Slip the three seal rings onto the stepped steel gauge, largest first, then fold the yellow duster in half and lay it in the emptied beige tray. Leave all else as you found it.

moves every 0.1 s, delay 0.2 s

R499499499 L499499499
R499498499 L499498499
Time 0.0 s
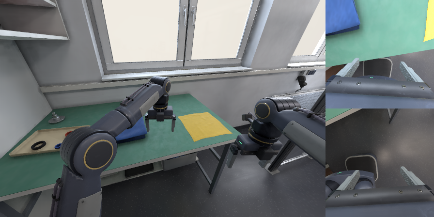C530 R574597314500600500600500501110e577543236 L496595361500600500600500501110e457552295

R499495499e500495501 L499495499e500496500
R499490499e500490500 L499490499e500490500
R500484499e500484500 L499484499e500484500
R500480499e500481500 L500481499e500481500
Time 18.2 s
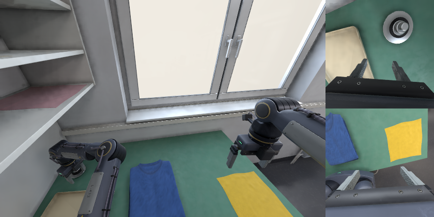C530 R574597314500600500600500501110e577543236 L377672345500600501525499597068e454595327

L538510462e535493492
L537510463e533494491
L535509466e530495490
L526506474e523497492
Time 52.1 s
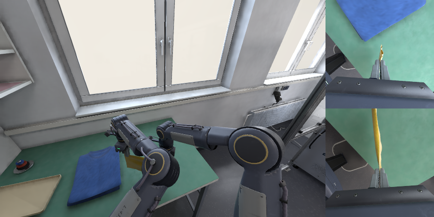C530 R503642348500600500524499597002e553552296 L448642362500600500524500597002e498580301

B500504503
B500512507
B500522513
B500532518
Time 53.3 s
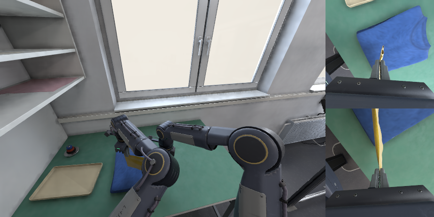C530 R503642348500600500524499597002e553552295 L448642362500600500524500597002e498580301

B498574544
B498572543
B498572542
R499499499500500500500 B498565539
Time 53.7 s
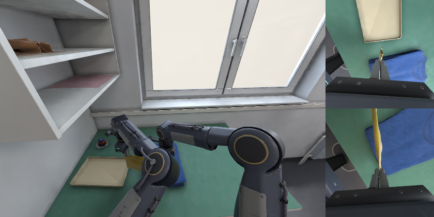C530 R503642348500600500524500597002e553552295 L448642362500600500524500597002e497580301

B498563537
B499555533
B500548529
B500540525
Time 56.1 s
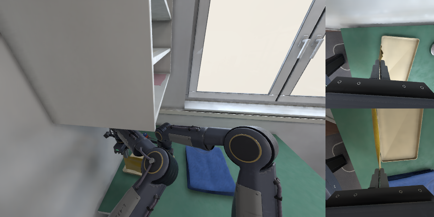C530 R500647348500600500524500597002e550554299 L444647362500600500525500597002e496581304

R501524517 L500524517e496519515
R506522523 L505522523e494520516
R507521525 L506521524e492518515
R506519524 L506519524e492518514
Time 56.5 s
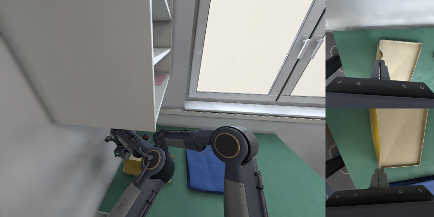C530 R499658354500600500524500597002e546560306 L443658368500600499524501597002e494588309

R506519524 L506519524
R506519524 L506519524
R506520524 L506520524
R507520524 L506520524
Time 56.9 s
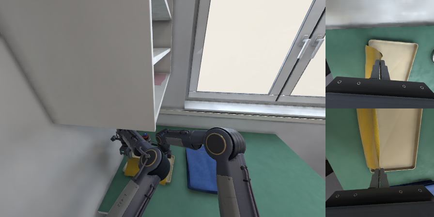C530 R501666365500600500524500597002e545568313 L446666378500600500524500597002e491595315

R506520523 L506520523
R506519522 L506519522
R505519520 L505519520e487522512
R506520520 L505519520
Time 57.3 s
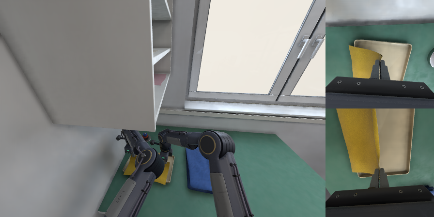C530 R504675374500600500524500597002e544577319 L448675388500600499524501597002e485602320

R506520520 L505520520
R505519520 L505519520
R505518518 L504519518
R504516516 L504516516
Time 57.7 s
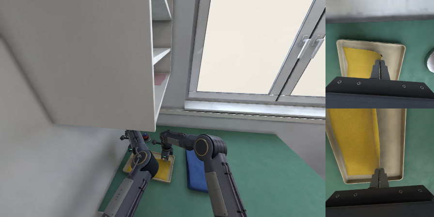C530 R506683383500600500524500597002e542587324 L451683397500600499524501597002e479611325

R503512512 L503512512
R502507506 L502506506
hold
R501499500 L500499499
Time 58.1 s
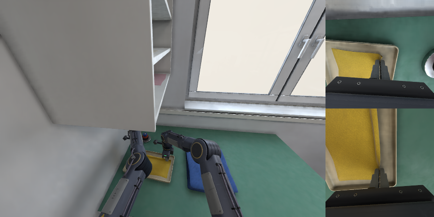C530 R507689388500600500524500597002e541594327 L452689402500600500524500597003e473616327

hold
hold
hold
hold
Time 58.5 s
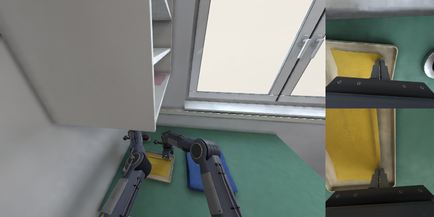C530 R507689389500600500524500597002e541594327 L452689402500600500524500597003e472616327

hold
hold
hold
R500499499500500500518 L499499499500500500518
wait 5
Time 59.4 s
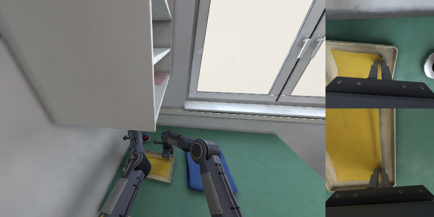C530 R507689389500600500524500597020e541594327 L452689402500600500524500597021e472616328

R500496498 L501496498
R500489498 L501489498
R500478498 L500478498
R500467497 L500467496
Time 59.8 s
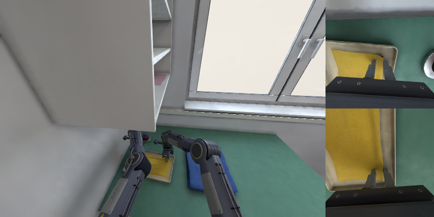C530 R507686388500600500524500597020e541593327 L452686402500600500524500597021e472615327

R500460492500500500540 L500460492500500500540e508481494
R500456486500500500540 L500456486500500500540
R500457482500500500540 L501457482500500500540
R500460480500500500540 L501460480500500500540
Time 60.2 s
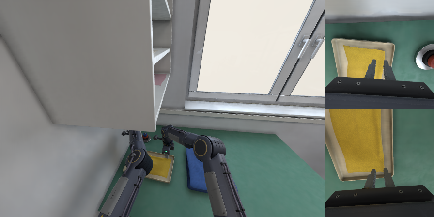C530 R507672386500600500524500597027e544583322 L452672399500600500524500597023e476607325

R500469482499500500539 L500469482500500500540
R500477487 L500477487500500500529
R500488493 L500487492
R500494497
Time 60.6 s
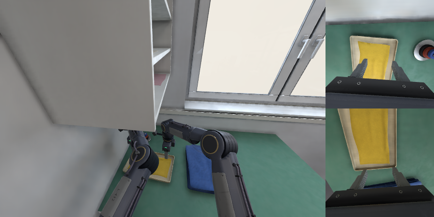C530 R507659379500600500524500597080e546573317 L452659393500600501524499597080e482596320

hold
hold
hold
hold
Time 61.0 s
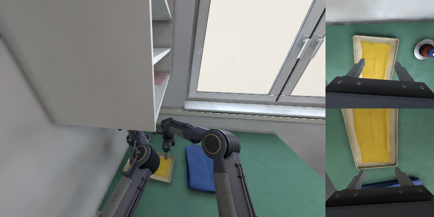C530 R507658379500600500524500597080e546572316 L452658392500600500524500597081e482595319

hold
hold
hold
hold
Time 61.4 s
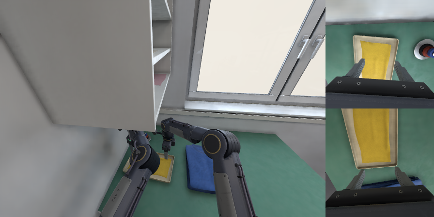C530 R507658379500600500524500597080e546572316 L452658392500600500524500597081e482595320

hold
hold
hold
hold
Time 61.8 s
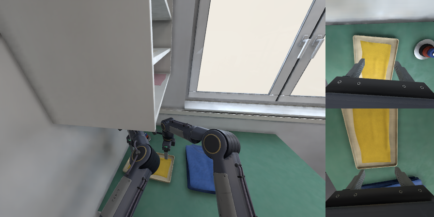C530 R507658379500600500524500597080e546572316 L452658392500600500524500597081e482595320

done
